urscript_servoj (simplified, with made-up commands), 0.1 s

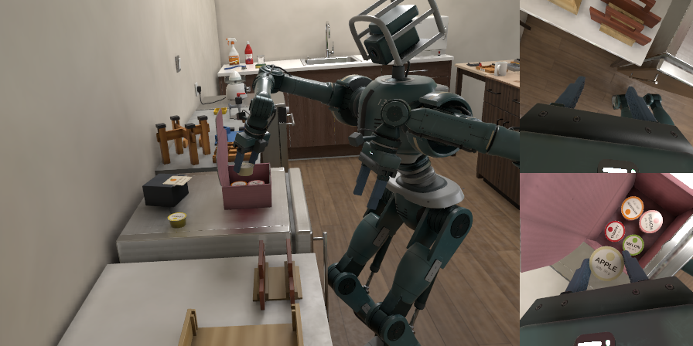R joints 110 19 -105 89 -90 94 131, 518 -114 196, 22 -32 -92, -90 -44 -7, 56. L joints 114 86 -93 130 -86 88 33, 372 327 223, 33 -7 -94, -21 -98 0, 75. Torso joints 346. Base. Camera 947 1156 671, -33 -88 -35, -92 38 -7
right: servoj([1.9285, 0.3303, -1.8401, 1.5455, -1.5673, 1.6459, 2.2842])
right: rq_move(125)
left: servoj([1.9900, 1.4990, -1.6253, 2.2698, -1.4991, 1.5389, 0.5698])
left: rq_move(81)
set_torso([0.346])
set_base([0.000, 0.000, 0.0000])

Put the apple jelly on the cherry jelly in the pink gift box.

right: servoj([1.9186, 0.4483, -1.8612, 1.6024, -1.5940, 1.6240, 2.2265])
right: rq_move(128)
